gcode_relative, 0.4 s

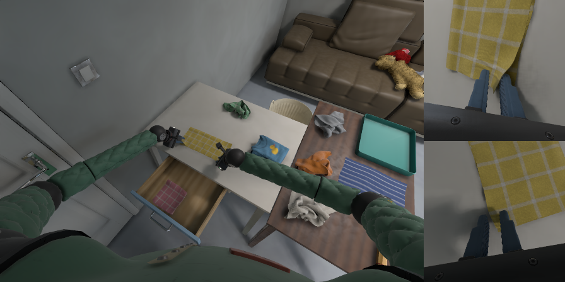R 669 21 783, 40 37 -84, 85 -49 19, 17. L 788 257 783, 45 -41 -80, -75 32 -58, 16. Base. Head 6 53. Camera 137 10 1688, 59 6 -81, 10 -100 0

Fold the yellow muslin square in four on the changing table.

T1 G91 G1 X-15.0 Y7.9 Z1.6 A0.5 B2.1 C0.2 S16.7
T2 G91 G1 X-21.9 Y10.1 Z2.6 A0.5 B0.0 C-0.5 S16.2
